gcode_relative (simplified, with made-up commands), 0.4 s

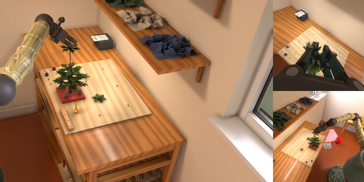R 732 101 1193, 54 45 -71, 64 -77 0, 21. Camera 700 -1456 2084, 21 77 -61, 98 -18 12

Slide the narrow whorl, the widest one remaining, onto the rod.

G91 G1 X1.1 Y0.0 Z-9.4 A0.0 B0.0 C0.0 S0.0
